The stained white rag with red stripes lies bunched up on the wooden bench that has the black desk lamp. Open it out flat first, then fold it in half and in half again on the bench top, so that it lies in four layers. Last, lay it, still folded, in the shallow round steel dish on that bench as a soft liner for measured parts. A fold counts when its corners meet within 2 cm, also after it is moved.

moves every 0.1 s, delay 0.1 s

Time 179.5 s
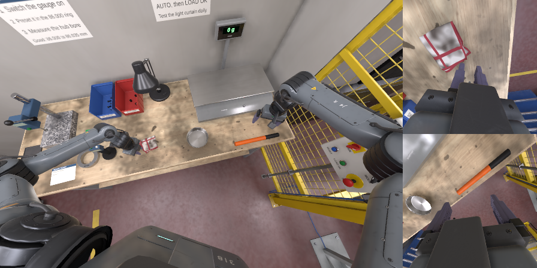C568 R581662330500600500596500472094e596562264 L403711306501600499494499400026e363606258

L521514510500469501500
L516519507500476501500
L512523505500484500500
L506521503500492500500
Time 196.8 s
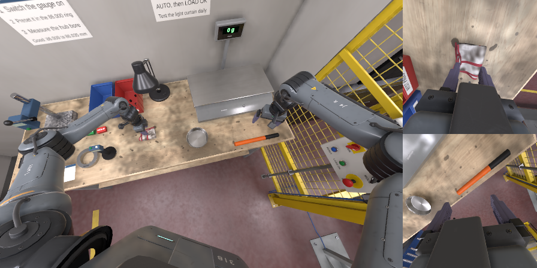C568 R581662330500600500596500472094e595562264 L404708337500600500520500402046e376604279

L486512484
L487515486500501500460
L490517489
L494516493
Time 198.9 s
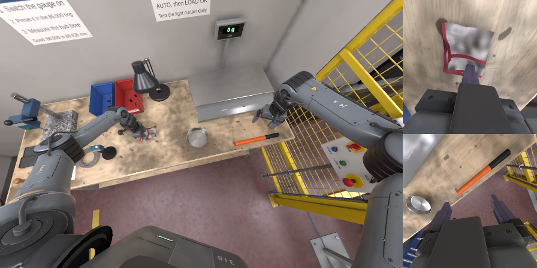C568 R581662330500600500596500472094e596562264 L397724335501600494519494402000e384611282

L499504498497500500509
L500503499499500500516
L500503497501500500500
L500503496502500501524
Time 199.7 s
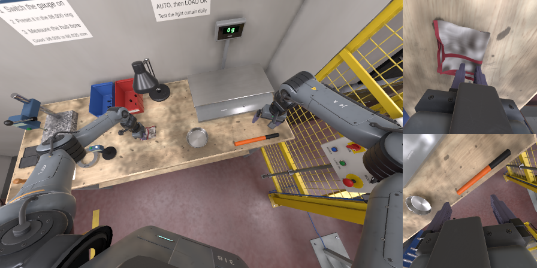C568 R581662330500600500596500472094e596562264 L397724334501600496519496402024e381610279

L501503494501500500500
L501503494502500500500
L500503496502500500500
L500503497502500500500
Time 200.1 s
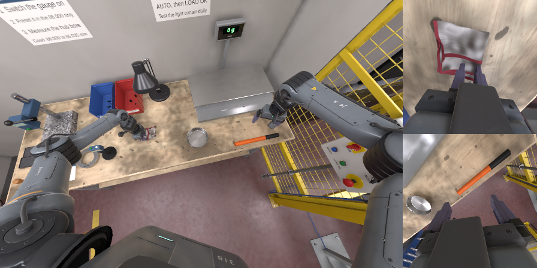C568 R581662330500600500596500472094e596562264 L397724333501600499519499402024e378610277

hold
hold
hold
L503491498
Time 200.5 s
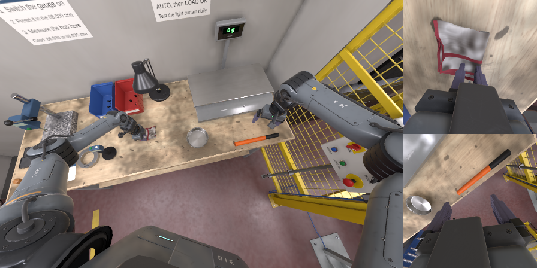C568 R581662330500600500596500472094e596562264 L397724333501600501519501402024e378610276

L507478499
L516474503
L525477505
L527483505499500500500
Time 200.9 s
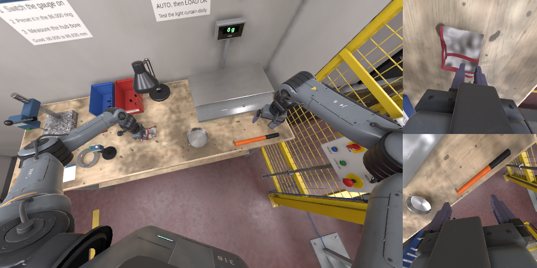C568 R581662330500600500596500472094e596562264 L403716333501600501519501402024e375606277

L521488504
L512494502
hold
hold
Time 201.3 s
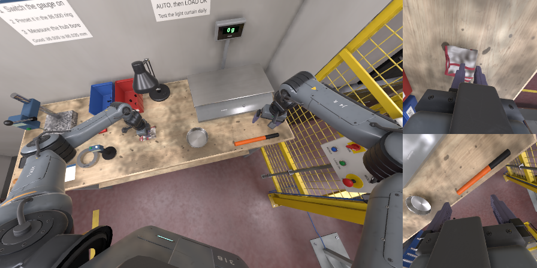C568 R581662330500600500596500472094e595562264 L410711334500600500518500402024e377607279

hold
L504504508500498500524
L509508516500497500500
L511511517500498500500
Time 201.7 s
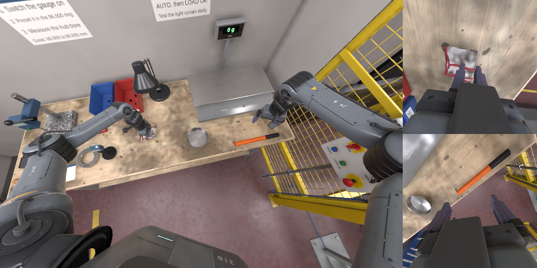C568 R581662330500600500596500472094e596562264 L411713337500600500520500402024e381608281

L508514512
L504517506
L501517502
L499515501
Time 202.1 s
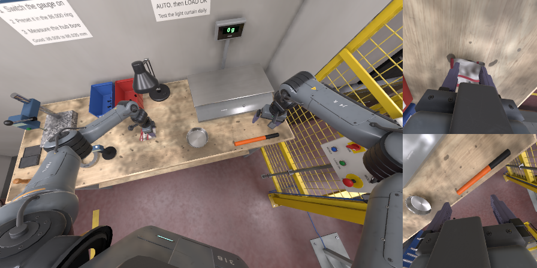C568 R581662330500600500596500472094e595562264 L414719341500600499521499402048e388612284

L499513502
L499510502
L500506501
L500503500
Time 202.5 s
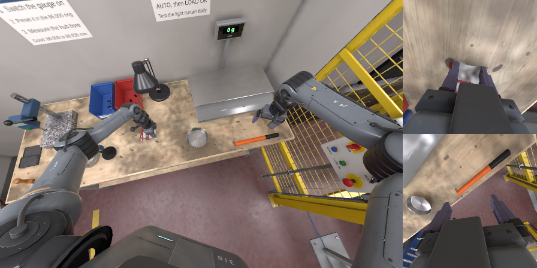C568 R581662330500600500596500472094e595562264 L414724342500600499521499402048e392614285

L500501500
L500494500
L499485500
L495477502
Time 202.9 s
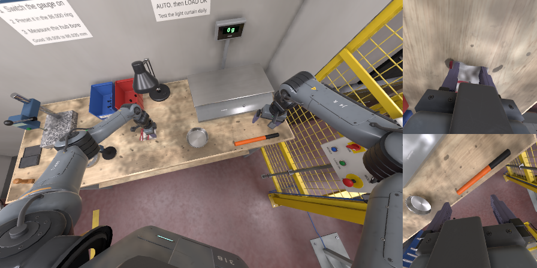C568 R581662330500600500596500472094e596562264 L414722342500600500521500402048e389613284

L491475503500500500490
L485479506500499500492
L480485508
L480489508
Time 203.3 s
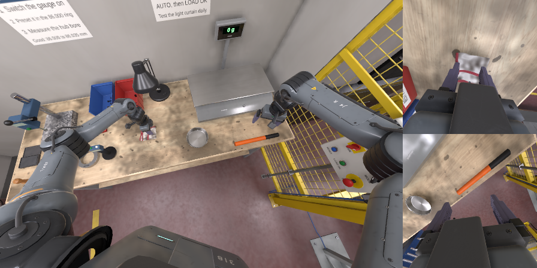C568 R581662330500600500596500472094e596562264 L409713344500600500522500402048e384608284

L483492506
L491496503
hold
hold
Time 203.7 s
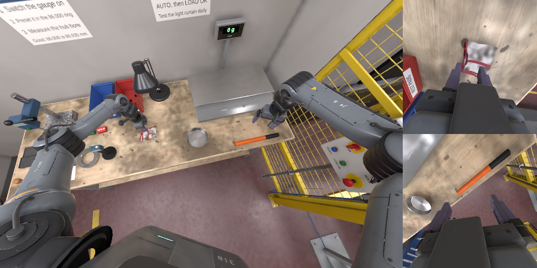C568 R581662330500600500596500472094e596562264 L403710346500600500522500403040e383606284

hold
hold
L499509502498502500500
L499519504497503499500
L500522504497502499500
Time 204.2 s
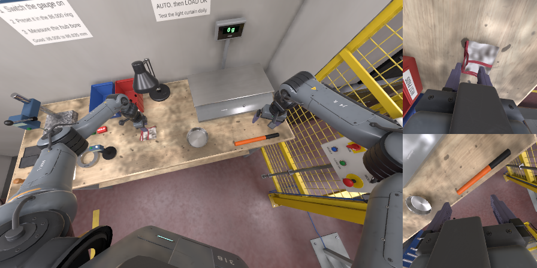C568 R581662330500600500596500472094e596562264 L403714347501600497520497402040e388608287

L499522503498502500500
L500520502
L500517501
L499513500
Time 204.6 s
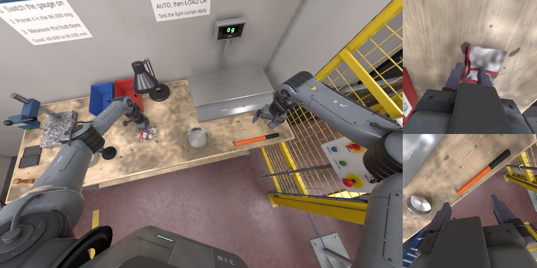C568 R581662330500600500596500472094e595562264 L403723348501600495518495402040e398612290

L500509500
L500505500
L500502500
L501503500500500500492
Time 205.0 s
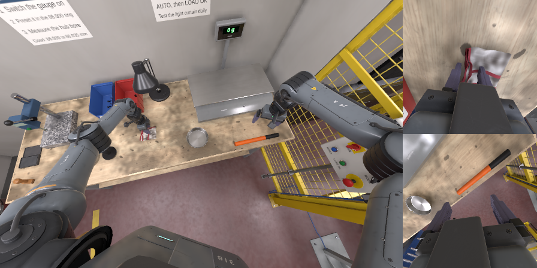C568 R581662330500600500596500472094e596562264 L403725348501600495518495402040e401613291

hold
hold
L500503499
hold
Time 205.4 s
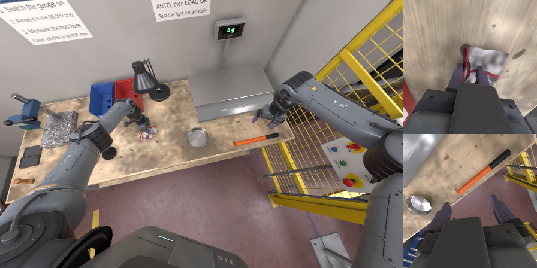C568 R581662330500600500596500472094e596562264 L403725348501600495518495402033e402613292

hold
L500503498500500500492
L501503497
L501503496500500500492
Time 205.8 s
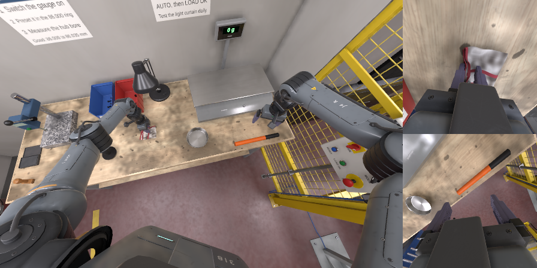C568 R581662330500600500596500472094e596562264 L403725348501600494518494402025e402613291

L501503495499500500500
L501503495499500500491
L501503493498500500491
L501503493497500500500
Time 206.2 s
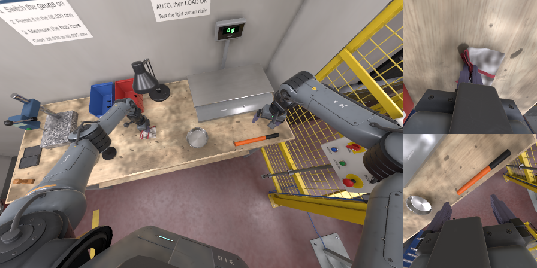C568 R581662330500600500596500472094e596562264 L403725346501600493518493402009e401613291

L502503493496500499500
L502503493
L501503495498500500500
hold
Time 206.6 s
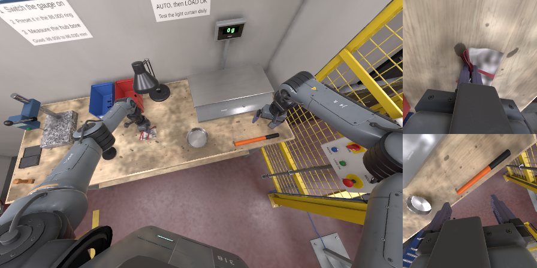C568 R581662330500600500596500472094e595562264 L403725345502599489518489402009e406613293

hold
hold
hold
L501495495501500500500
L501485493502500500500
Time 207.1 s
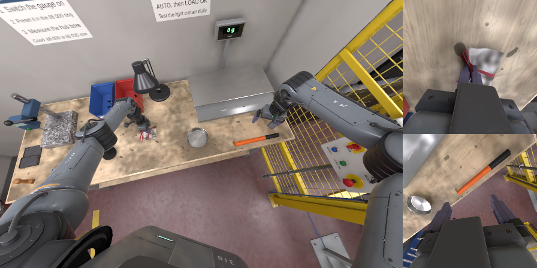C568 R581662330500600500596500472094e596562264 L404724345502599489518489402008e402613292

L499477492503500501495
L503470490504500501500
L505466485504500501500
L505466479504500500500
